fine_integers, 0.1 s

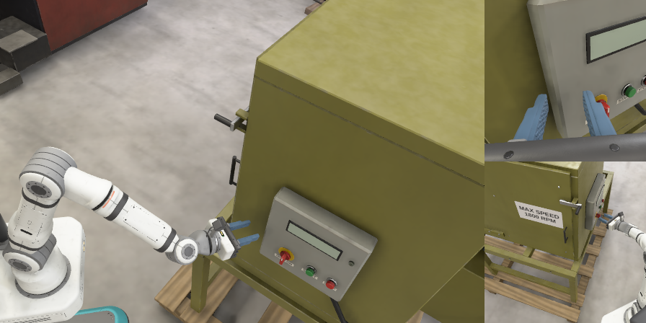R 685 -96 1263, 92 30 -25, 30 -95 -3, 40. Camera 413 -728 2291, 22 64 -73, 97 -21 11
68491,-9632,126297,-23101,-3249,-17733,4024

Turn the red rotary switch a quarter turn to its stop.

70583,-12391,122678,-21473,-4561,-17871,4024
